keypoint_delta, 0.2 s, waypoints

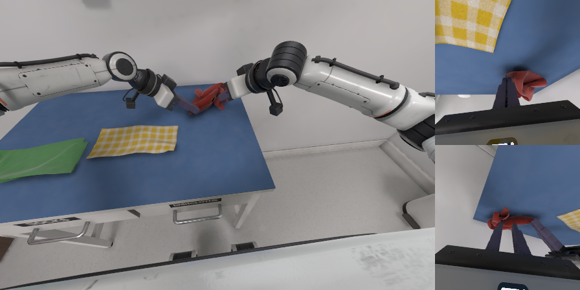R 31 302 461, -39 67 63, -85 0 -52, 25. L -86 355 454, 57 75 34, -51 0 86, 2. Base. Head -7 52. Camera 1149, 0 78 62, 100 0 0

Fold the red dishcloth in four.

R496513503503501501500496506 L500500500498500504502500496 B500500500 E501500
